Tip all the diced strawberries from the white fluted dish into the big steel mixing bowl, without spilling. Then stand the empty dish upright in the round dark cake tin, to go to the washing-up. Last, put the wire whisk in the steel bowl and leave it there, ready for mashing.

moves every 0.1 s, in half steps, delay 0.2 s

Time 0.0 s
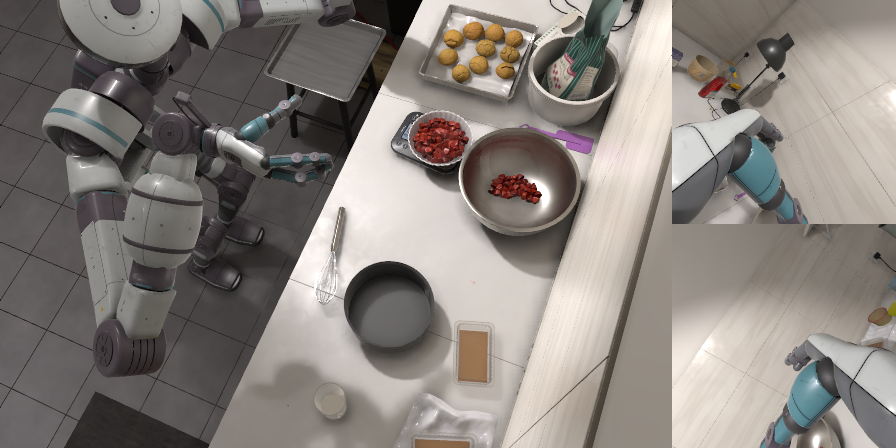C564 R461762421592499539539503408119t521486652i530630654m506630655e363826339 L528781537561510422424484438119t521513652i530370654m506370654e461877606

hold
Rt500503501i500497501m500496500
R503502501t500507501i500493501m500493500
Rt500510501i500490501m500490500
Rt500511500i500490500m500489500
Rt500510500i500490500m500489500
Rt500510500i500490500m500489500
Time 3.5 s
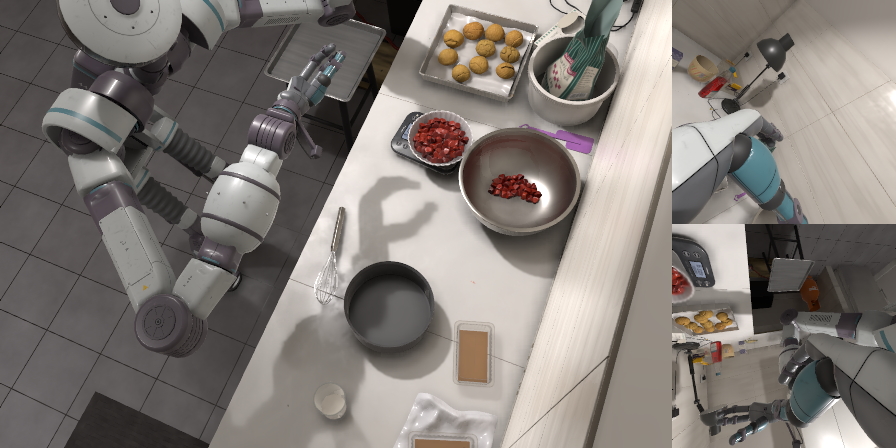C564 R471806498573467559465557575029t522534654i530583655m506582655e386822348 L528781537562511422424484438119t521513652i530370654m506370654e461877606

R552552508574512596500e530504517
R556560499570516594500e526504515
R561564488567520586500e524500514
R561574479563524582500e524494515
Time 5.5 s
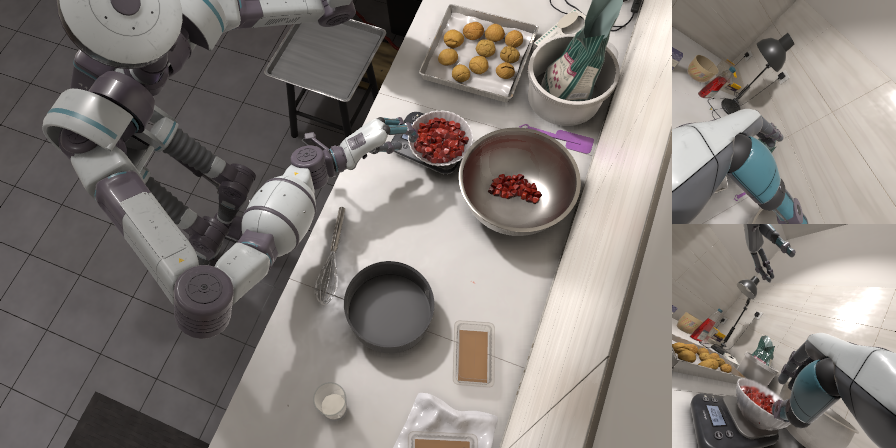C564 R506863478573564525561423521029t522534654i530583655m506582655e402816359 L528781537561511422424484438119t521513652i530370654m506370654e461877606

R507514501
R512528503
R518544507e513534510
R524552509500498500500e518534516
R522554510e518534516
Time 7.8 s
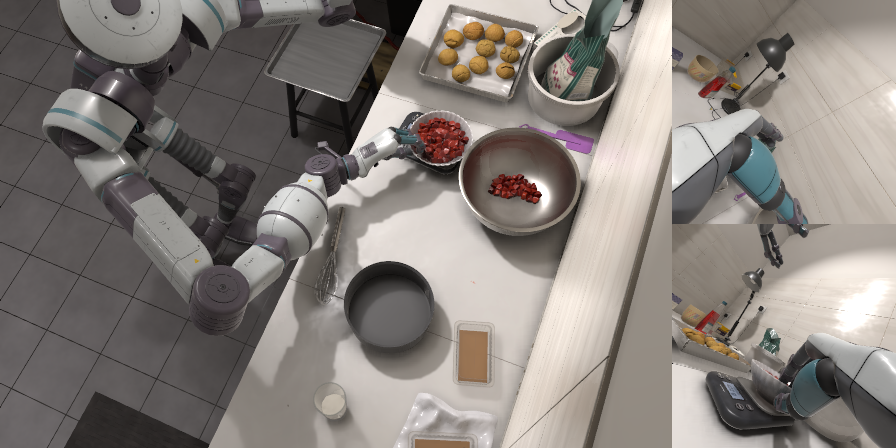C564 R513878480572564525561423521006t522545654i530571655m506571655e407828363 L528781537561511422424484438119t521513652i530370654m506370654e461877606

Rt501514495i500492496m500496497
Rt503527489i499484493m501492495
R500496500501500497500t504536483i499479489m501489494
R496486502502500495500t504534484m501489494
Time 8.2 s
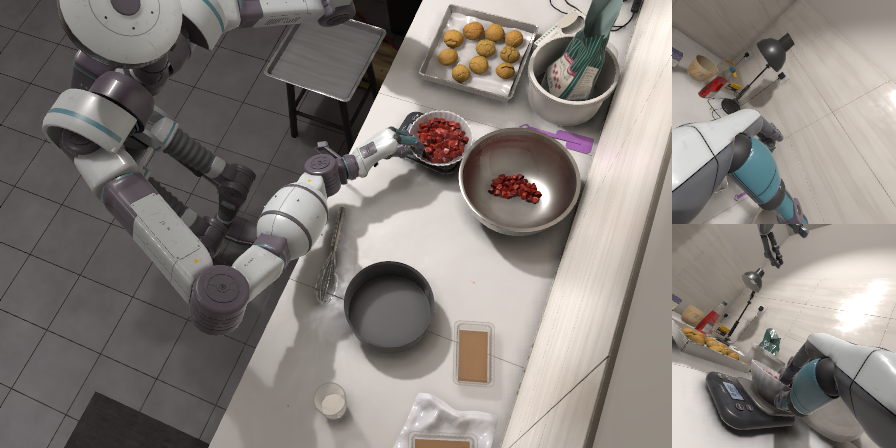C564 R513878480572564525561423521001t522546654i530567655m506568655e407828363 L528781537561510422424484438119t521513652i530370654m506370654e461877606

R495472502502500490500t505534484i501477489m501488494e495506498
R492456506505500487500e494502496
R490438507504502485500t506533485e496492495
R491424504505504487500e498478496
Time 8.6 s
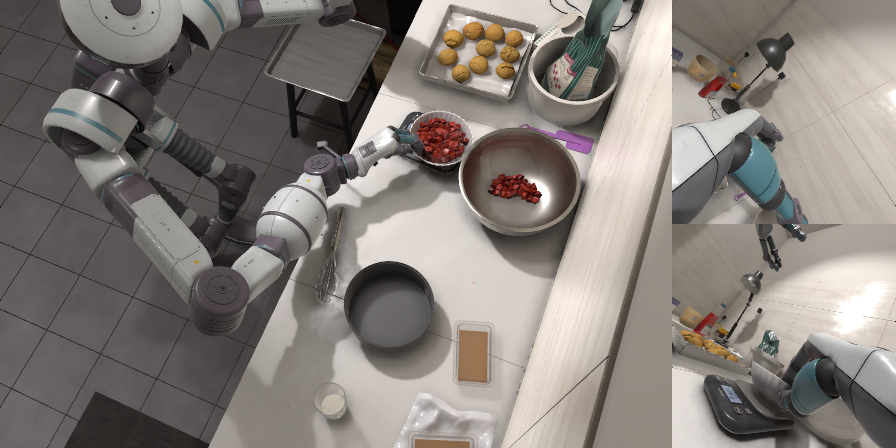C564 R512876480574562526559422521000t520549653i525568654m506568654e407828363 L529781537561511422424484438119t521513652i530370654m506370654e461877606

R497414499502506490500e502460499
R509408490501510493500e502452499
R518420477500514496500e498458496
R531440456501516497500e493464494
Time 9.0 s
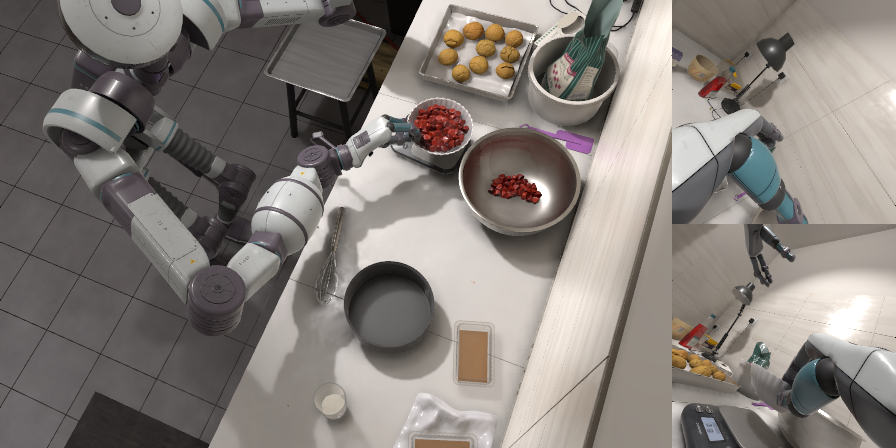C564 R511862481579556526553417517000t520549653i525568654m507568654e406823362 L529781537561511422424484438119t521513652i530370654m506370654e461877606

R541462436501520497500e490476491
R548478422501522497500e490486491
R552488416499522498500e490494491
R555492412499522498500e490494491
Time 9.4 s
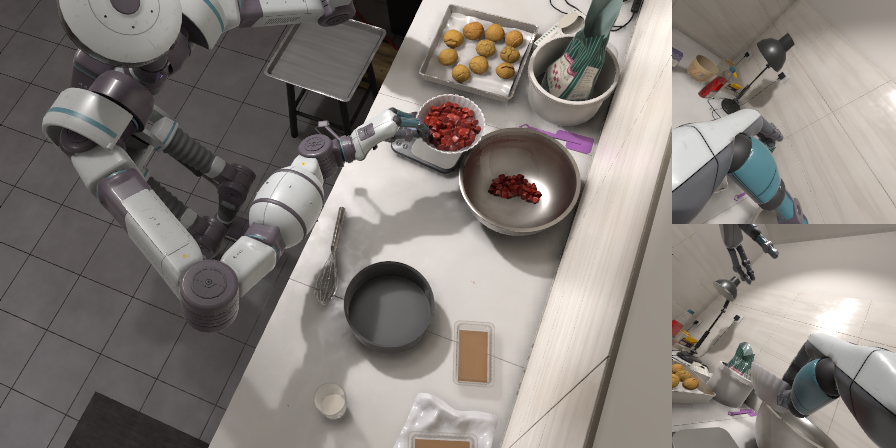C564 R518848471582555516554417510000t520549653i525568654m507567654e405815360 L529781537561510422424484438119t521513652i530370654m506370654e461877606

R554490415497524497500e493494494
R550492416493524499500e501486502
R549492419485524500500e508476508
R548492422477524503500e512464512
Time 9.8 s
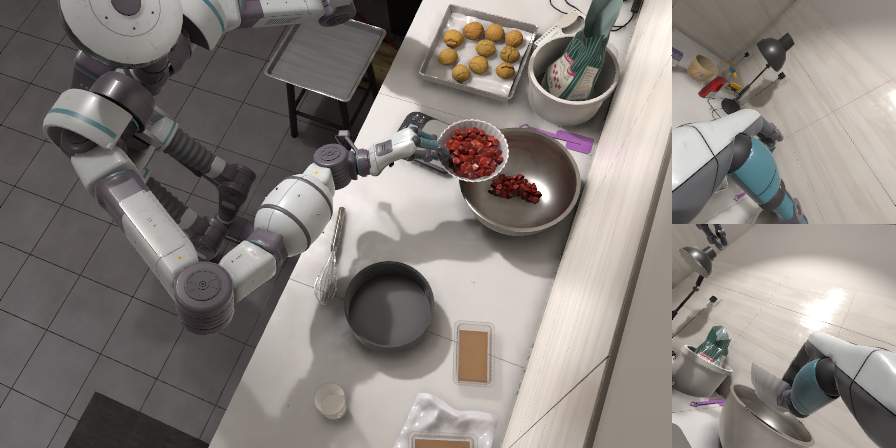C564 R529847453583556502555417503000t520549653i525568654m507567654e403812360 L529781537561511422424484438119t521513652i530370654m506370654e461877606

R547492429472524506500e515462515
R546488431468524508500e521456522
R539494439470520507500e521466522
R530492454477516503500e517472519
